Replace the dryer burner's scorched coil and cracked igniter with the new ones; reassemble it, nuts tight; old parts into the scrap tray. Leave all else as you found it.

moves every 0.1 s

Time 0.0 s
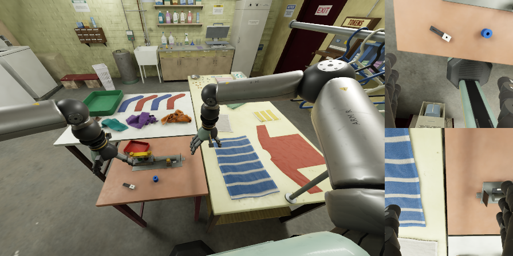C544 R519635354500600500401500483126t500425645i523574647m500574647r477574647e581535324 L413635325500600500599500517126t500576645i523426647m500426647r477426647e373539270

R501499499 L501499499
B502503503
B506510510
B513520520
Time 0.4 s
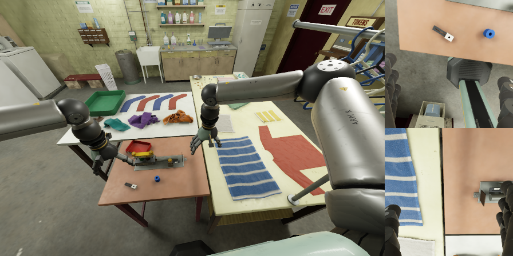C544 R518634355500600500401500483126t500425645i523574647m500574647r477574647e580535324 L413635326499600500599501517126t500576645i523426647m500426647r477426647e372539271

B519531531
B524540540
B528548547
B530552551
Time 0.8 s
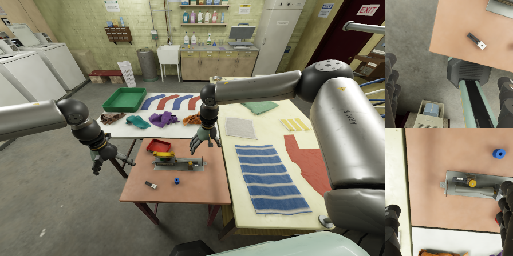C544 R518635355500600500401500483126t500425645i523574647m500574647r477574647e585535321 L413635325500600499599500517126t500576645i523426647m500426647r477426647e377539270

B532556556
B532556556
B532554555
R502499497 B530552553
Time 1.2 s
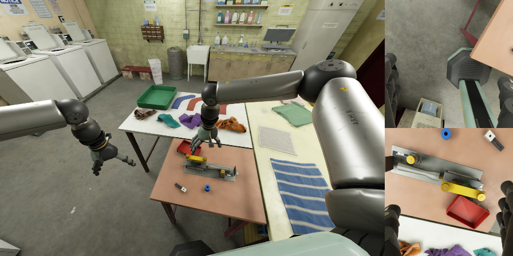C544 R519634354500600500401500483126t500425645i523574647m500574647r477574647e587535321 L414635325500600499599500517126t500576645i523426647m500426647r477426647e377538270

B528548548
B524542541
B519532532
B514522524
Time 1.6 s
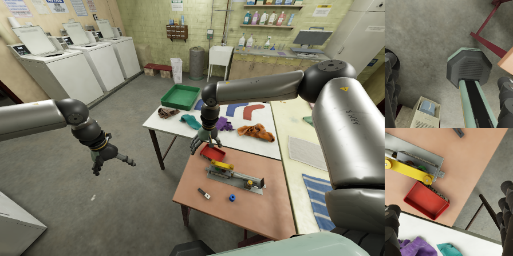C544 R520635354501600500401501483126t500425645i523574647m500574647r477574647e586535322 L415636325501600499599499517126t500576645i523426647m500426647r477426647e377538269

B508512513
hold
hold
hold
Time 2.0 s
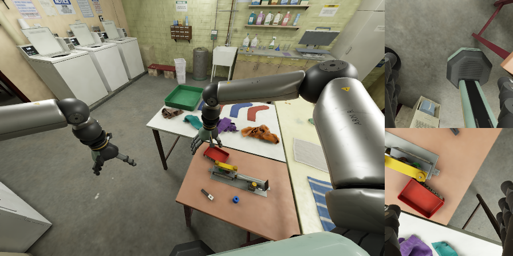C544 R519635354500600500401500483126t500425645i523574647m500574647r477574647e581535324 L414635325500600500599500517126t500576645i523426647m500426647r477426647e372538270

hold
hold
hold
hold
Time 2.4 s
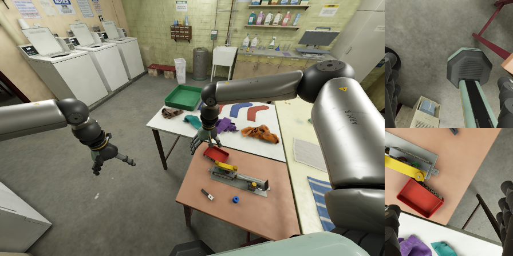C544 R519635354500600500401500483126t500425645i523574647m500574647r477574647e581535324 L414635325500600499599500517126t500576645i523426647m500426647r477426647e374539270

hold
hold
hold
R506505499500506500500t500503500i500497500m500497500r500497500
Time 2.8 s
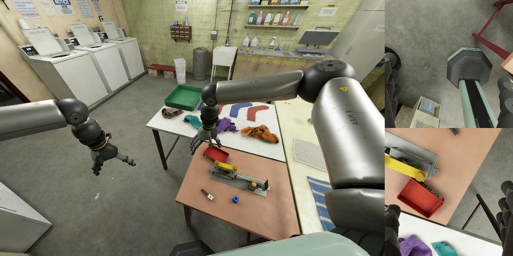C544 R519635355500600500401500484126t500425645i523574647m500574647r477574647e581535324 L413635325500600500599500517126t500576645i523426647m500426647r477426647e372539270

R510511500500512500500t500506500i500494500m500494500r500494500
R513514500500514500500t500509500i500491500m500491500r500491500
R514514500500515500500t500510500i500490500m500490500r500490500
R514514500500515500500t500510500i500490500m500490500r500490500
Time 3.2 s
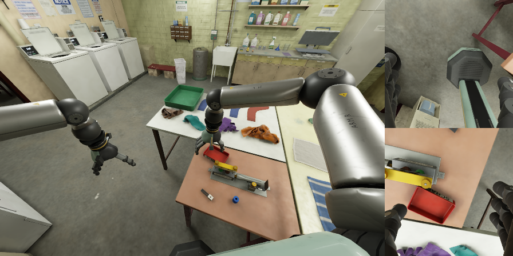C544 R524641355500600500400500506110t500435646i523562647m500562647r477562647e585540324 L413635325500600499599500517126t500576645i523426647m500426647r477426647e373539270

R514514500500515500500t500508500i500489500m500489500r500489500
R514513500500515500500t500506499i500489499m500489499r500489499
R513513500500515500500t500506499i500489499m500489499r500489499
R513513500501514500500t500506500i500490500m500490500r500490500
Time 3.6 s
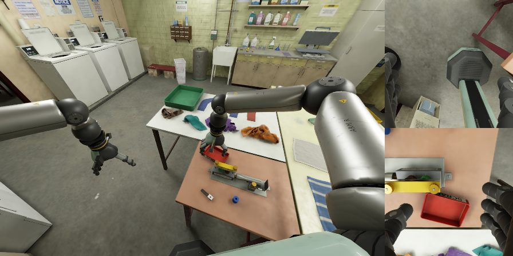C544 R530647356500600500404500528089t500443645i523549646m500549646r477549646e589545323 L413635325500600499599500517126t500576645i523426647m500426647r477426647e373539270

R514514500501515500500t500508499i500489500m500489500r500489500
R513514500500515500500t500509499i500489500m500489500r500489500e505507499
R513513500500515501500t500510500i500488500m500488500r500488500
R513513500500515501500t500510500i500488500m500488500r500488500
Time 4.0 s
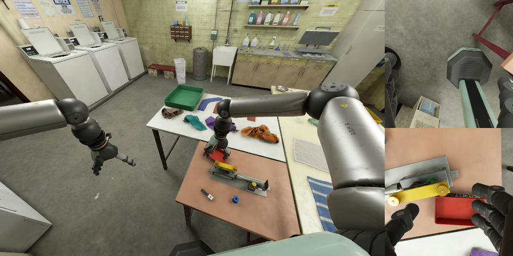C544 R535653356500600500413500549067t500452645i523536646m500536646r477536646e592548322 L413635325500600499599500517126t500576645i523426647m500426647r477426647e373538270

R513513499500514500500t500510500i500488500m500488500r500488500
R513513500500514500500t500510500i500495500m500495500r500495500
R511512499500513500500t500510500i500495500m500495500r500495500
R507507499500508500500t500511500
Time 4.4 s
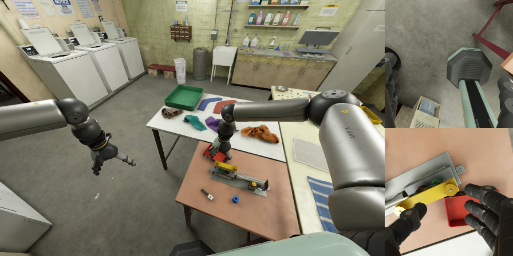C544 R540659356500600500424500565048t500463645i523528647m500528647r477528647e596552321 L413635325500600499599500517126t500576645i523426647m500426647r477426647e373538270

Rt500511500
Rt500511498i500494499m500494499r500494499
Rt500501500i500499500m500499500r500499500
Rt500501500
Rt500501501
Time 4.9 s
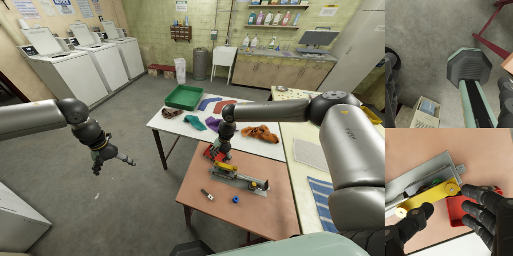C544 R540659357500600500424500566036t500471645i523525646m500525646r477525646e596553321 L413635325500600499599500517126t500576645i523426647m500426647r477426647e373538270

R500498499
R500498498i500501500m500501500r500501500
hold
hold
hold
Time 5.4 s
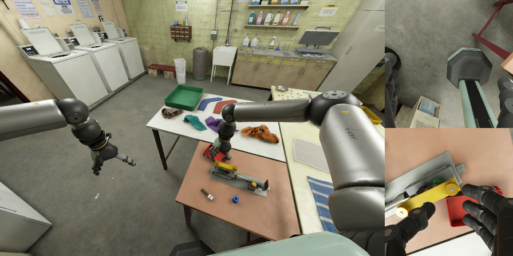C544 R540659356500600500424500565036t500473645i523526646m500526646r477526646e596553321 L413635325500600499599500517126t500576645i523426647m500426647r477426647e373538270

R499510499
R497521500501500500500
R497523500
R498520500
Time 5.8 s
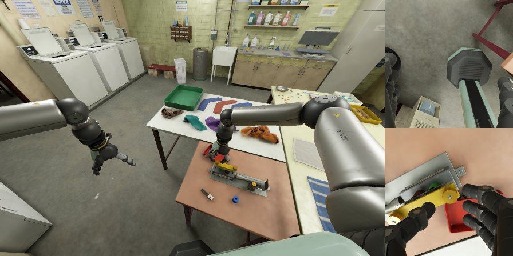C544 R539666357500600500424500566036t500473645i523526646m500526646r477526646e594557322 L413635325500600499599500517126t500576645i523426647m500426647r477426647e373538270

R499516499
R500513498
R501510499
R501507499
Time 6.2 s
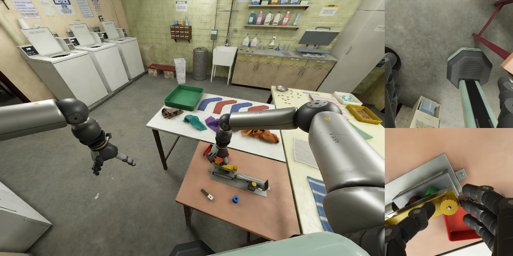C544 R539672357500600500424500565036t500473645i523526646m500526646r477526646e593561323 L413635325500600499599500517126t500576645i523426647m500426647r477426647e373538270

hold
hold
hold
R500500499500503501500t500501500e497498502
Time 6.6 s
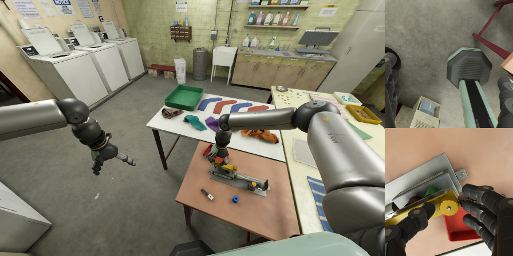C544 R539672357500600500424500565036t500473645i523526646m500526646r477526646e592561323 L413635326500600500599500517126t500576645i523426647m500426647r477426647e373539270

R500497498500510501500t500506499i500497500m500497500r500497500
R499496497501527501500t500514496i500493499m500493499r500493499
R500497498501544500500t500520492i500489497m500489497r500489497
R501498498500552500500t500497501i500501500m500501500r500501500
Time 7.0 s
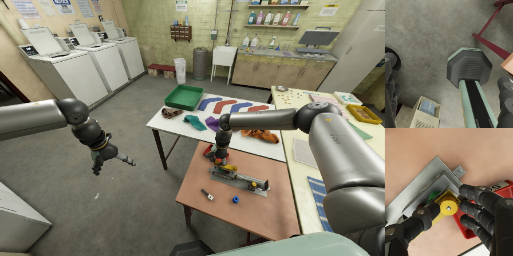C544 R539672356500600500454500589022t500481643i523520645m500520646r477520645e594562322 L413635325500600499599500517126t500576645i523426647m500426647r477426647e373539270

R499498499500550500500t500492502m500504501e500509499
R499498500500531500500t500490503m500504501
R499499500500512500500t500494502
Rt500498501
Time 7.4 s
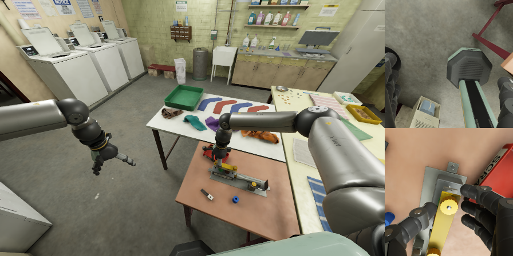C544 R539671356500600500500500600033t500474645i523524646m500524646r477524646e594565322 L413635325500600499599500517126t500576645i523426647m500426647r477426647e373539270

hold
Rt500502499i500499500m500499500r500499500
R501499499t500506499i500496500m500496500r500496500
hold
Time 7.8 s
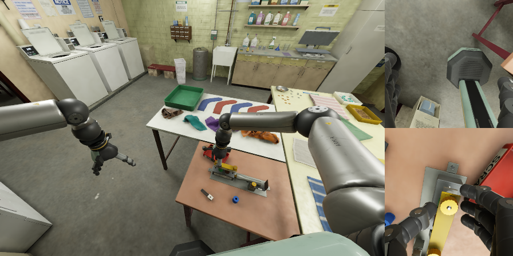C544 R539671356500600500500500600029t500476645i523522646m500522646r477522646e594565322 L413635325500600499599500517126t500576645i523426647m500426647r477426647e373539270

Rt500505500i500496500m500496500r500496500
Rt500504500i500496500m500496500r500496500
Rt500504500i500496500m500496500r500496500
Rt500502500i500500501m500499500r500500501
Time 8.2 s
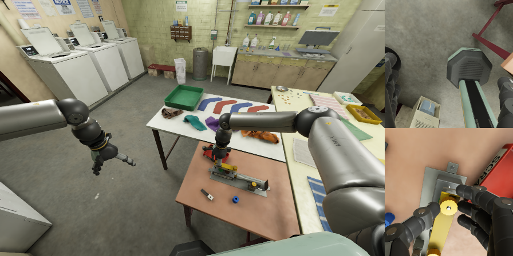C544 R539671356500600500500500600021t500480645i523518646m500518647r477518646e594565322 L413635325500600499599500517126t500576645i523426647m500426647r477426647e373539270

Rt500507498i500498499m500497499r500498499
Rt500513495i500495498m500494498r500495498
Rt500516493i500493497m500491497r500493497
R501499500500496500500
R501499500500478500500t500515494i500495499m500489496r500495499
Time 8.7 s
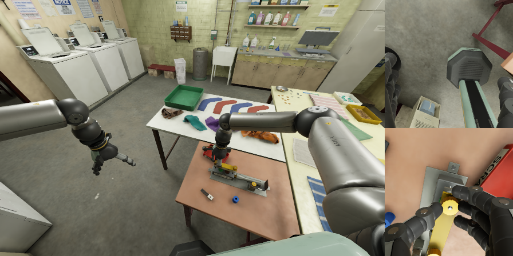C544 R539671356500600500498500600018t500483643i523512644m500519646r477512644e594565322 L413635325500600499599500517126t500576645i523426647m500426647r477426647e373539270

R501499501501458500500
R501499501501449500500m500487496e493487504
R500499501500447500500
R500499501500445500500t500513495
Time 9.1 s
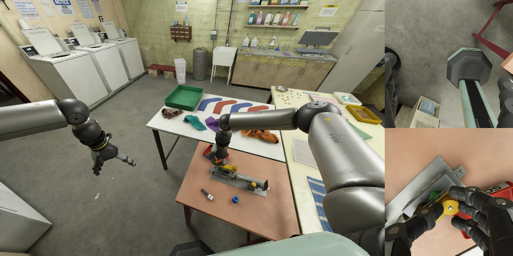C544 R539672356500600500435500576018t500484643i523509644m500519647r477509644e592561323 L413635326500600499599500517126t500576645i523426647m500426647r477426647e373539270

R500499501500445501500t500512495
R499499500501445501500t500511496i500501500m500488496r500501500e493487504
R499499500501446500500t500510497i500501501m500488497r500501501
R499499500500446500500m500489497
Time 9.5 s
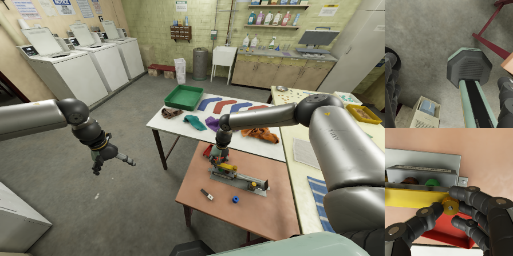C544 R539671357500600501400500506018t500484644i523509644m500519647r477509644e590555324 L413635325500600499599500517126t500576645i523426647m500426647r477426647e373538270

R499499499500446500500t500509497i500501501r500501501e496498502
R499499499500445500500t500508497i500502500m500491497r500502500e498503501
R499500499500445500500t500506498i500503501m500493498r500503501
R499500498500445500500t500504499i500503501r500503501e496500502
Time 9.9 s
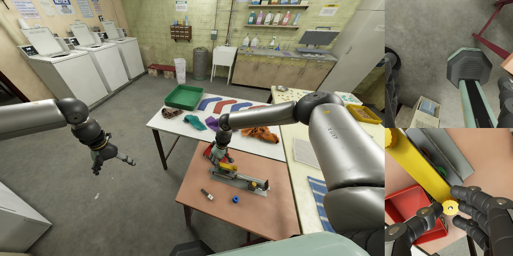C544 R539671357500600500426500433018t500484644i523511645m500519647r477511645e589554324 L413635325500600499599500517126t500576645i523426647m500426647r477426647e373538270

R499499498501445500500t500503499e499501501
R499500498500446501500m500492498e499502501
R500500498500446500500i500501500m500493498r500501500e498501502
R500500498500446500500e498504501
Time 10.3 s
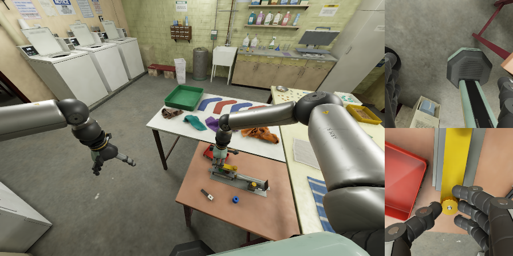C544 R539672357500600500496500400019t500482645i523513645m500518647r477513645e590555324 L413635325500600499599500517126t500576645i523426647m500426647r477426647e373539270

R500500498501446500500t500506498
R501500498501447500500t500507498m500493498e499502500 Le502500502
R501499498500446500500t500508497i500499500r500499500
R501499498500446500500m500492498e498501501
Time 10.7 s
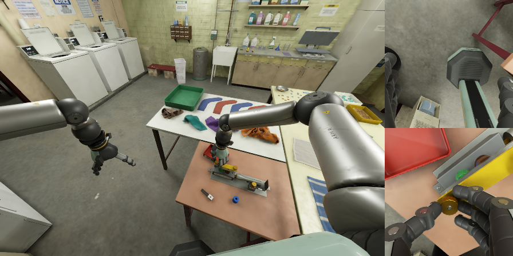C544 R539671356500600500569501428019t500482645i523514645m500518647r477514645e590554324 L413635325500600499599500517126t500576645i523426647m500426647r477426647e373538270

R501500499500447500500t500509497i500498500r500498500
R501500499500447500500e500503502
R502499499501446500500t500508498
R502500499501446500500t500506498i500501500m500493498r500501500e500503500 Le501501502
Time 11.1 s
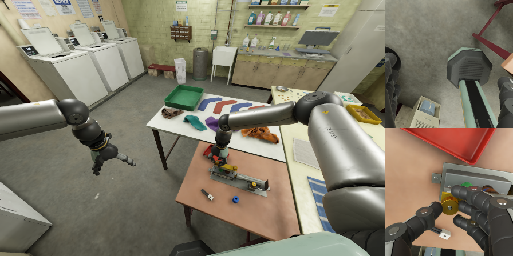C544 R539671356499600500600501500019t500483645i523512645m500519647r477512645e590554324 L413635325500600499599500517126t500576645i523426647m500426647r477426647e373538270

R502500499500447500500t500505498m500494498
R502500499500446500500t500503499i500502500r500502500
R501499499501449500500i500502501m500495499r500502501
R501500499500468500500t500504499m500494499
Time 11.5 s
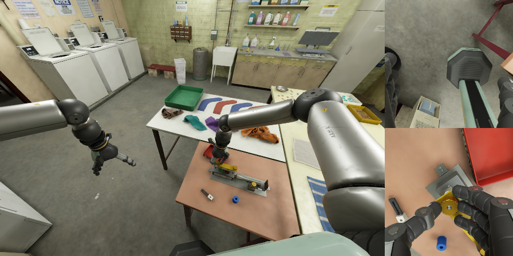C544 R539671356500600501572500570019t500482645i523514646m500518647r477514646e588552324 L413635325500600499599500517126t500576645i523426647m500426647r477426647e373538270

R501500499500488500500t500507498i500499500m500493498r500499500
hold
Rt500506498m500494498
Rt500504499i500500499m500495499r500500499
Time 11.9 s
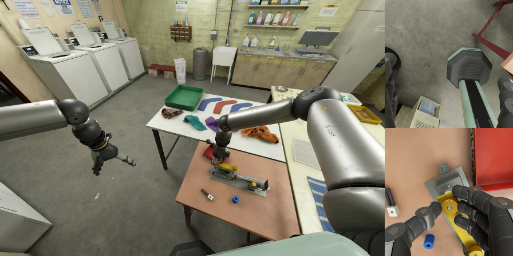C544 R539671356500600500564500577019t500482645i523513646m500518647r477513646e587551325 L413635325500600499599500517126t500576645i523426647m500426647r477426647e373538270

R501500499500501500500t500501500i500501500m500498500r500501500
R501500499500502500500t500499500m500501500
Ri500502501r500502501
R501500499500505500500t500499500m500501500
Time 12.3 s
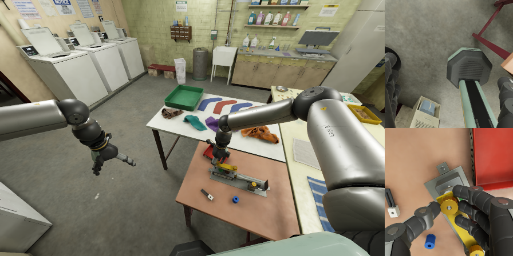C544 R539672356500600500566500575022t500480645i523514646m500519647r477514646e587551325 L413635325500600499599500517126t500576645i523426647m500426647r477426647e373538270

R501499500500524500500t500499500i500502501m500501500r500502501
R501498500500544500500t500497500i500504500m500503500r500504500
R501498499500552500500t500493500i500508500m500506500r500508500
R501499499500554500500t500493499i500508500m500504499r500508500
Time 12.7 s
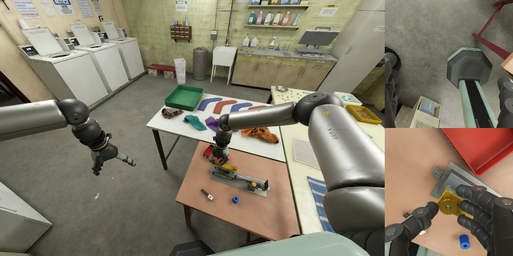C544 R539671356500600500598500521030t500476645i523520646m500523647r477520646e590555324 L413635325500600499599500517126t500576645i523426647m500426647r477426647e373538270

R500500499500555500500t500496499
R500500499500554500500
R500499499500554500500t500501500e503510498
R500499499500555500500
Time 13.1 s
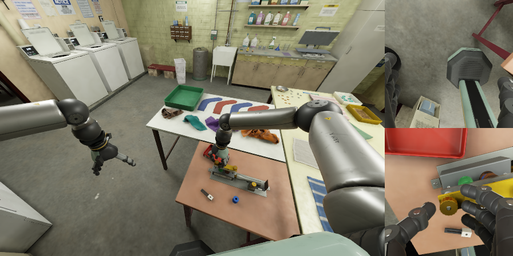C544 R539671356500600500583500444033t500474645i523524646m500524646r477524646e593560323 L413635325500600499599500517126t500576645i523426647m500426647r477426647e373538270

R500499499500555500500
R500499499500555500500
R501499499500555500500
R501499499500555500500e500510499
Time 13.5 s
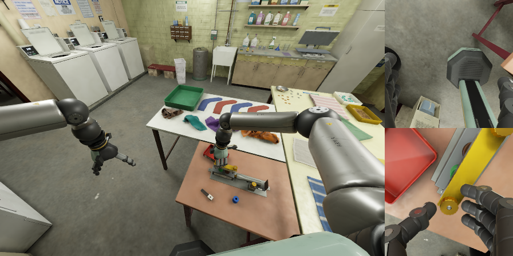C544 R539671357500600500515500401032t500474645i523524646m500524646r477524646e595565321 L413635325500600499599500517126t500576645i523426647m500426647r477426647e373538270

R501500499500556500500
R500500499500555500500
R500499499500554500500
R500499499500554500500
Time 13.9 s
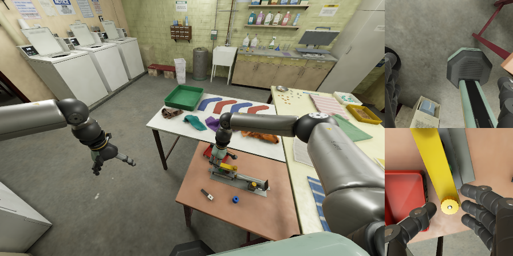C544 R539671357500600500438500421032t500474645i523524646m500524646r477524646e596570320 L413635325500600499599500517126t500576645i523426647m500426647r477426647e373538270

R501499498500556500500e499508499
R501499499500555500500
R500499499500554501500e498506500
R500500498500555501500e498500501
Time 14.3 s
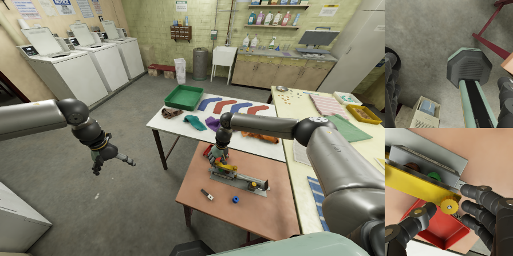C544 R539671356500600500400500492032t500474645i523524646m500524646r477524646e597573319 L413635325500600499599500517126t500576645i523426647m500426647r477426647e373538270

R500499499500555500500
R500499499500555500500e495499503
R500500499499555500500
R500498500500555501500e498501501
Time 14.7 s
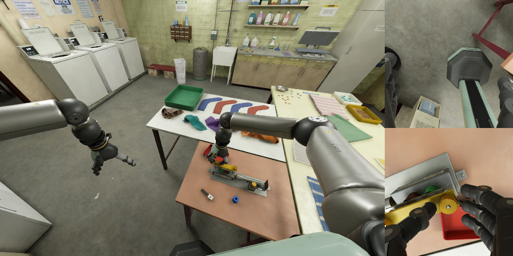C544 R539671357500600500425500567032t500474645i523524646m500524646r477524646e596573319 L413635325500600499599500517126t500576645i523426647m500426647r477426647e373538270

R501499498500556500500e498500501
R501499498500555500500e498500501
R500500498500554500500
R500499499500550500500
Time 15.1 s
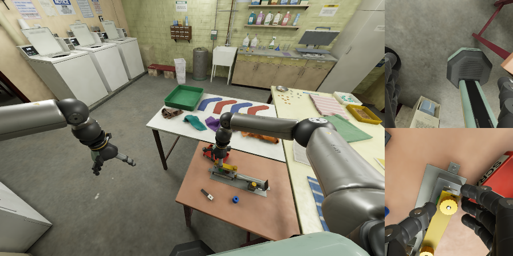C544 R539671356500600500497500600032t500474645i523524646m500524646r477524646e597574319 L413635325500600499599500517126t500576645i523426647m500426647r477426647e373538270

R501499499500531500500
R501499499500512500500
hold
R500499499
Rt500501500i500499500m500499500r500499500
Rt500505500i500495500m500496500r500495500
